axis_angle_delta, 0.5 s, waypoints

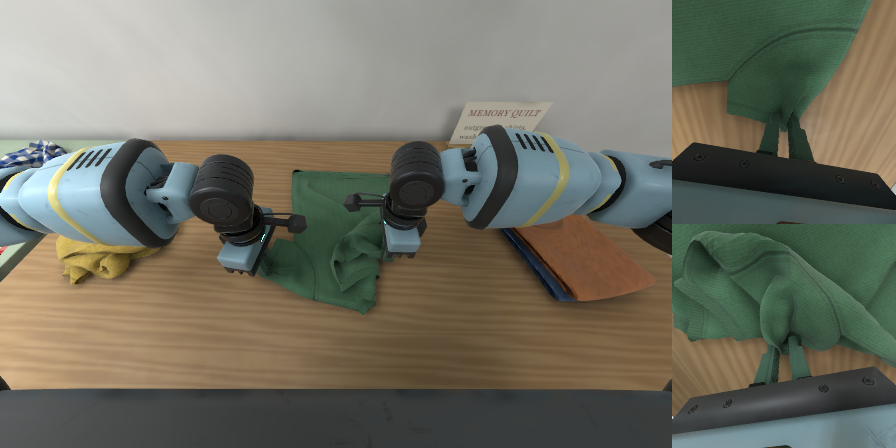R 460 -109 814, 1 0 -100, 100 -1 1, 15. L 427 145 814, 0 0 -100, -98 17 0, 13. Base. Head 0 52. Camera 213 0 1226, 62 0 -79, 0 -100 0

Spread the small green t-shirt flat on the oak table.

right position: 0.0 0.0 -0.3; rotation: -0.63 0.78 -0.01 0.6; gripper: 0.6
left position: 0.0 0.0 -0.3; rotation: 0.82 0.57 -0.02 0.4; gripper: 0.6
base: 0.0 0.0 0.0
head: 0.1 0.0
